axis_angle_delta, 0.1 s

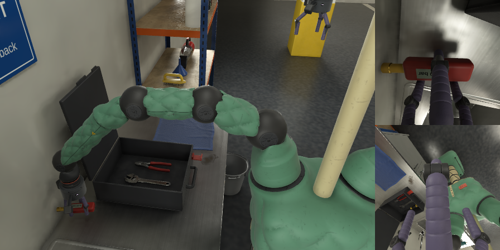R 495 4 597, 0 0 -100, 0 -100 0, 102. L -24 813 56, 0 1 -100, 71 -71 -1, 51. Camera -661 302 927, 82 13 -56, 16 -99 0

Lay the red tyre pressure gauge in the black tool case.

right position: 0.0 0.0 0.0; rotation: 0.81 -0.58 -0.03 0.1
left position: 0.0 0.0 1.8; rotation: -0.99 -0.13 0.01 0.3; gripper: 4.1
